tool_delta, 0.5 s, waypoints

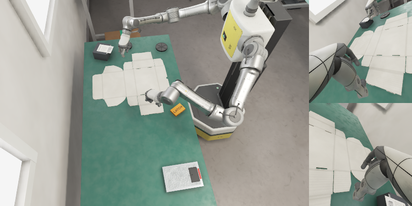R -204 1194 1202, -5 99 -13, -35 -14 -92, 27, tips 15 21 122, 17 80 124, 6 47 80, -11 43 72. L 4 1141 747, -7 99 9, 79 10 -60, 26, tips 15 -21 122, 17 -80 123, 7 -47 80, -11 -44 71. Base. Camera 1296, 1 84 54, 100 -1 0

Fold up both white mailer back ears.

R500499507500500500499t500500501i500500500m500500500r499500500 L470344575504501526499t500500500i500500500m500500500r500500500 B500500500
